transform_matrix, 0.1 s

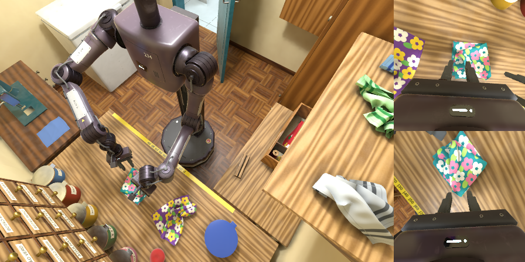R 507 43 930, 19 28 -94, 83 -55 0, 36. L 558 186 934, 37 -20 -90, -7 -98 19, 29. Base. Camera 471 504 1879, -32 -26 -91, -57 82 -4
right matrix: 0.520 0.834 0.185 0.507 0.785 -0.552 0.282 0.043 0.337 -0.001 -0.941 0.930; gripper: 0.036
left matrix: 0.925 -0.065 0.373 0.558 0.013 -0.979 -0.205 0.186 0.379 0.194 -0.905 0.934; gripper: 0.029
base: 0.000 0.000 0.000

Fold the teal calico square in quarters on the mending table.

right matrix: 0.519 0.834 0.185 0.508 0.785 -0.552 0.282 0.046 0.337 -0.001 -0.941 0.927
left matrix: 0.925 -0.065 0.373 0.558 0.013 -0.979 -0.203 0.188 0.379 0.193 -0.905 0.934
